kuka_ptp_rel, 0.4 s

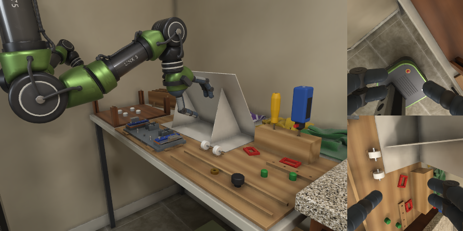R joints 2 -5 122 0 -112 -2, 513 -235 196, 70 0 -71, 71 -1 70, 60, tips 0 -39 145, 12 38 146, -12 38 147. L joints 52 -8 121 43 -110 103, 327 423 159, 0 0 -100, 75 -66 0, 40, tips 0 29 129, 12 -28 131, -12 -28 131. Torso joints 739. Base. Camera 44 -775 366, 54 80 -28, 82 -57 -5

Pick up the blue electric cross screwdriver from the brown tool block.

R: PTP_REL {A1 6.96, A2 5.01, A3 -3.01, A4 14.85, A5 3.09, A6 25.90}
R: GRIP(60.3)
L: PTP_REL {A1 0.07, A2 -0.03, A3 0.04, A4 0.03, A5 -0.04, A6 -0.04}
L: GRIP(39.5)
